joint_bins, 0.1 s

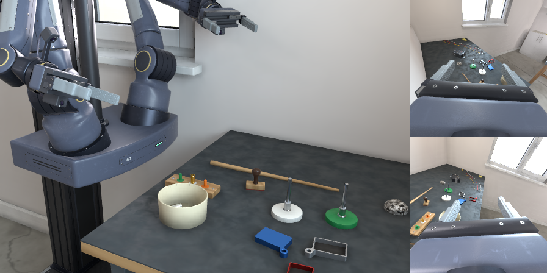R joints 63 -24 0 146 92 65 18, 335 -325 292, 98 13 -16, 18 -91 36, 89. L joints -8 -33 -8 137 66 24 84, 366 171 375, 84 -51 -20, -52 -85 0, 110. Torso joints 442. Camera 911 -886 515, -48 80 -36, 85 52 2

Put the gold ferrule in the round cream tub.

123 126 145 128 129 110 137 181 128 128 128 128 128 128 128 255 128
